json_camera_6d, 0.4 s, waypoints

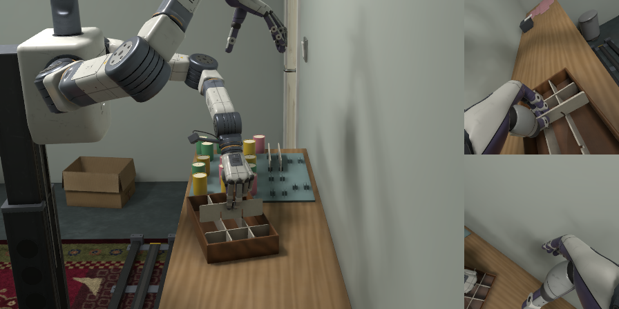R 52 -246 1354, 2 94 34, 100 -4 5, 96, tips 15 -12 123, 21 106 124, 4 106 125, -13 107 122, -28 104 102. L -1 135 1617, -1 95 31, -27 -30 91, 0, tips 15 -38 124, 24 -51 126, 6 -52 125, -10 -42 56, -22 -41 51. Base. Camera 786, -2 -94 -34
{"right": {"position": [0.052, -0.246, 1.354], "rotation": [-0.058, -0.343, 0.938, 0.998, -0.040, 0.048], "gripper": 0.096, "thumb": [0.015, -0.012, 0.123], "index": [0.021, 0.106, 0.124], "middle": [0.004, 0.106, 0.125], "ring": [-0.013, 0.107, 0.122], "little": [-0.028, 0.104, 0.102]}, "left": {"position": [-0.001, 0.135, 1.617], "rotation": [-0.963, 0.076, -0.259, -0.270, -0.301, 0.915], "gripper": 0.000, "thumb": [0.015, -0.038, 0.124], "index": [0.024, -0.051, 0.126], "middle": [0.006, -0.052, 0.125], "ring": [-0.010, -0.042, 0.056], "little": [-0.022, -0.041, 0.051]}, "base": [0.000, 0.000, 0.000]}

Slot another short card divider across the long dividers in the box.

{"right": {"position": [0.052, -0.246, 1.354], "rotation": [-0.059, -0.342, 0.938, 0.998, -0.040, 0.048], "gripper": 0.096, "thumb": [0.015, -0.012, 0.123], "index": [0.021, 0.106, 0.124], "middle": [0.004, 0.106, 0.125], "ring": [-0.013, 0.107, 0.122], "little": [-0.028, 0.104, 0.102]}, "left": {"position": [0.000, 0.145, 1.621], "rotation": [-0.963, 0.077, -0.259, -0.270, -0.300, 0.915], "gripper": 0.000, "thumb": [0.016, -0.049, 0.120], "index": [0.022, -0.045, 0.123], "middle": [0.006, -0.046, 0.122], "ring": [-0.011, -0.042, 0.056], "little": [-0.022, -0.041, 0.051]}, "base": [0.000, 0.000, 0.000]}
